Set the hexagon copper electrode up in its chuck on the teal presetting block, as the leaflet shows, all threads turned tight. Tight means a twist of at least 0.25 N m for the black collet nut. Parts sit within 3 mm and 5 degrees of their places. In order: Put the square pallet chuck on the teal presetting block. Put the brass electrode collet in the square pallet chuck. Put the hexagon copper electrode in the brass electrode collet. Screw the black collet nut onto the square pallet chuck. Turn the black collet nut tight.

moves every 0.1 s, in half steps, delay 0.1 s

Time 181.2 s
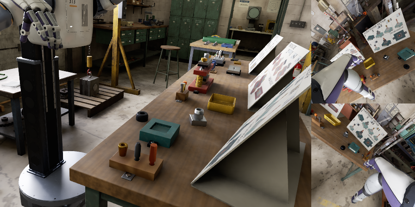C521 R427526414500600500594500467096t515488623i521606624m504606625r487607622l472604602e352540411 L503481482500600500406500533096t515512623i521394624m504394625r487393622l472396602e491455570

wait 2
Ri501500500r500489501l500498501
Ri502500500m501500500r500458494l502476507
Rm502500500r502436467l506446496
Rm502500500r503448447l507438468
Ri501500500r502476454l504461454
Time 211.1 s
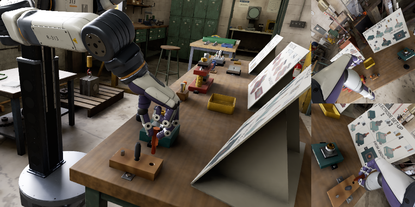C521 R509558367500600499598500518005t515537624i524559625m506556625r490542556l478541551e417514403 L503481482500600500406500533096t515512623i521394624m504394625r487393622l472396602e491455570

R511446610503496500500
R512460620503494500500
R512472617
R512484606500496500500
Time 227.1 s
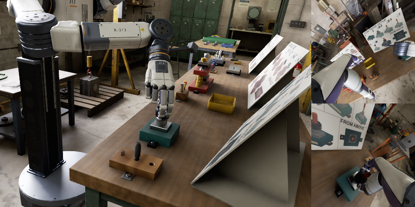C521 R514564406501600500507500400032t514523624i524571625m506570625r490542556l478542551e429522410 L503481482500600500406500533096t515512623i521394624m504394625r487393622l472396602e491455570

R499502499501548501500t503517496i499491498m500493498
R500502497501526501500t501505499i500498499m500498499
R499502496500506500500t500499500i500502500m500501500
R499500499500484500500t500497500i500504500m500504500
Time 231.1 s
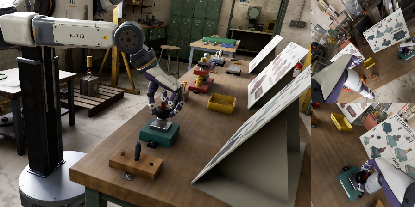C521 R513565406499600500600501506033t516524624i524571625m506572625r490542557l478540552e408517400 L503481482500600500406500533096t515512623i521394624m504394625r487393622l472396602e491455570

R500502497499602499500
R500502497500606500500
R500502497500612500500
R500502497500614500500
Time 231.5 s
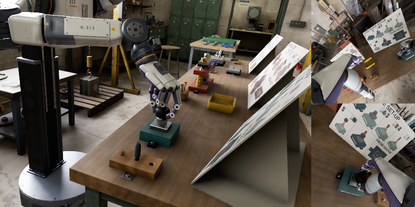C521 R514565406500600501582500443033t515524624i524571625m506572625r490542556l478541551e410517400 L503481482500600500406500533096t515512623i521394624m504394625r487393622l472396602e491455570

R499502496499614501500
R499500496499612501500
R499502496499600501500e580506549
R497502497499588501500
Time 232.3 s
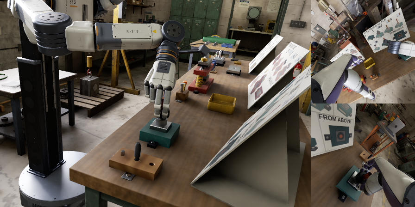C521 R514565406500600500480500402033t515522624i524570625m506571625r490542556l478541551e436521415 L504481482500600500406500533096t515512623i521394624m504394625r487393622l472396602e491455570

R496500499501486501500t500497500i500504500m500503500
R497500497500468500500t500496500i500506500m500506500
R499502499500446500500t499496500i500506500m500506500r500500503l500500503
R500500500500426500500r500499503l500499503e438490454
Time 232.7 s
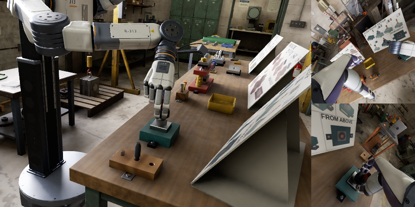C521 R513565405500600500491500400042t515518625i524575625m506575625r490542556l478541551e435521415 L503481482500600500406500533096t515512623i521394624m504394625r487393622l472396602e491455570

R500500500500408500500r500498507l501498506
R500498500501396499500t500500499r500499504l500499504
R500500503503390500500t500501500r500499503l500500503
R500500503501388499500r500500502l500500502e419486460
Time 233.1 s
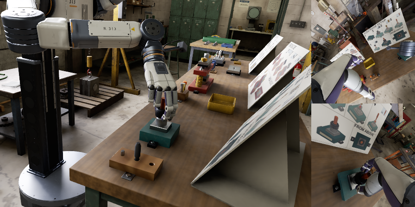C521 R513565405500600500549500413047t515516624i524577625m506578625r490541562l478540557e422519406 L503481482500600500406500533096t515512623i521394624m504394625r487393622l472396602e491455570

R500500503501388499500
R500498500501388499500r500500502
R500498500501394499500r500500502l501500501e464484485
R501498499503400497500
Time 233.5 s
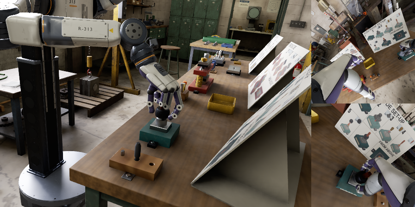C521 R513565405498600500595501468046t515517625i524577625m506578625r490540564l478540558e409517400 L503481482500600500406500533096t515512623i521394624m504394625r487393622l472396602e491455570

R503496500503406497500r500500502
R503498500501408499500
R503498500501404499500
R500500500501400499500
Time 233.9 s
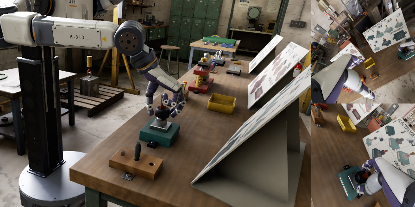C521 R513565405499600499595501530046t515517625i524577625m506578625r490540566l479540559e409517400 L503481482500600500406500533096t515512623i521394624m504394625r487393622l472396602e491455570

R501500501501396499500
R501500501501402499500
R501498501500414500500t500505500i500492500m501492500
R500500500500434500500i500490500m501490500
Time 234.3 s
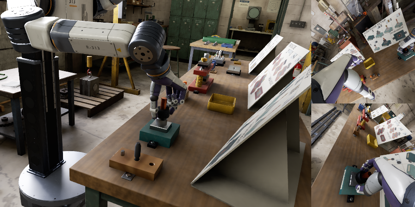C521 R513565405500600501558499582046t515517625i524577625m506578625r490540566l479540559e423518407 L503481482500600500406500533096t515512623i521394624m504394625r487393622l472396602e491455570

R500498500500454500500t500505500i500495500m500495500
R499500499499476501500t500505500i500501500m500501500
Rt500503499i500498499m500497499
Rt500512497i499492498m500491497r500500498l500500499
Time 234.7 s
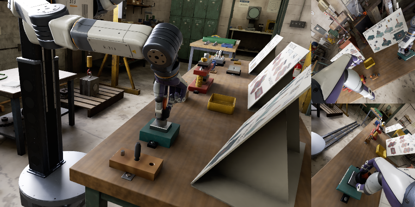C521 R514565405500600501534499594037t515521625i524573626m506573626r490540566l479540559e436516414 L504481482500600500406500533096t515512623i521394624m504394625r487393622l472396602e491455570

Rt501520494i499486497m499486495r500500497l500500497
Rt502524493i498485497m499484495
R500500497499510499500r500500497
R500500497499524499500i498487497r500500497l501501498e463506472
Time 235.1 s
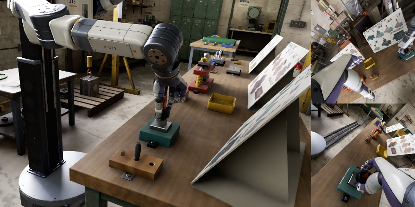C521 R513565406500600500534500594032t515523624i524570625m506571625r491540564l479540556e436516414 L503481482500600500406500533096t515512623i521394624m504394625r487393622l472396602e491455570

R500500497500548500500l501501498
R500500497500568500500r500500497l500501498
R500500497500586500500
R499500496500598500500r499500497l500500498e402500452
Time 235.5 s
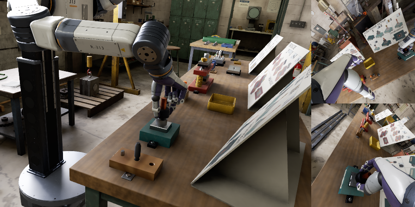C521 R514565406499600500562501578032t516523624i524570625m506571626r491540560l479541554e426518408 L503481482500600500406500533096t515512623i521394624m504394625r487393622l472396602e491455570

R499500496501602499500
R499500496500602497500t501524493r500501498l500501498
R500500497499596499500
R500500497499594499500
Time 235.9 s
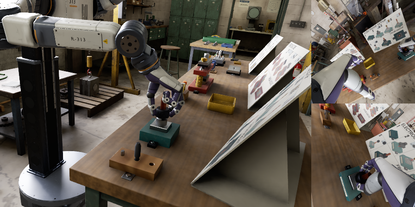C521 R514565406499600500597501524032t516523624i524570625m506571626r490541558l478541552e410517401 L503481482500600500406500533096t515512623i521394624m504394625r487393622l472396602e491455570

R500500497500592500500t500523493m500486495r499501499l500500499
R497500497500594500500
R497500497500600500500
R499500499499606499500r500501499
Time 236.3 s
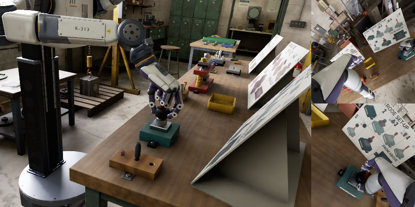C521 R514565406499600500593501464032t516523624i524570625m506571626r490542557l478542551e408516400 L503481482500600500406500533096t515512623i521394624m504394625r487393622l472396602e491455570

R499502499500610500500
R499500499499612501500
R499500499499612501500e587508545
R499500499499604501500
